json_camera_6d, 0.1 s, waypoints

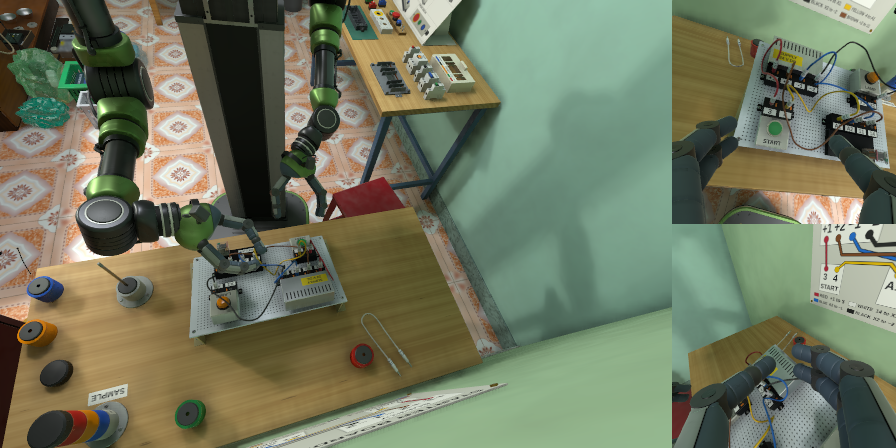R -153 60 589, 83 50 24, -33 79 -51, 16, tips 0 -17 145, 12 16 146, -12 16 147. L -93 -31 794, 2 100 8, -91 5 -42, 94, tips 0 56 145, 12 -56 147, -12 -55 147. Base. Camera 801, 13 -50 -86
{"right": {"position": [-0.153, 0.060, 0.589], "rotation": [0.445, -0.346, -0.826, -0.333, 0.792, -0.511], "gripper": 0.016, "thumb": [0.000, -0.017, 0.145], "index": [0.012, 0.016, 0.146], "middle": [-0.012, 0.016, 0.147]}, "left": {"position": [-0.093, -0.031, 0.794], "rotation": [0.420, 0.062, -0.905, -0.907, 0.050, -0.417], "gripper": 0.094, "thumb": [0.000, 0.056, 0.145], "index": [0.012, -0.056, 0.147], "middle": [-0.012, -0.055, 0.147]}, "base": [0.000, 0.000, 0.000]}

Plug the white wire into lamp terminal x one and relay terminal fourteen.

{"right": {"position": [-0.154, 0.060, 0.589], "rotation": [0.443, -0.346, -0.827, -0.340, 0.789, -0.512], "gripper": 0.017, "thumb": [0.000, -0.018, 0.145], "index": [0.012, 0.016, 0.146], "middle": [-0.012, 0.016, 0.147]}, "left": {"position": [-0.103, -0.010, 0.746], "rotation": [0.197, -0.077, -0.977, -0.980, -0.052, -0.194], "gripper": 0.066, "thumb": [0.000, 0.040, 0.138], "index": [0.012, -0.040, 0.141], "middle": [-0.012, -0.039, 0.140]}, "base": [0.000, 0.000, 0.000]}
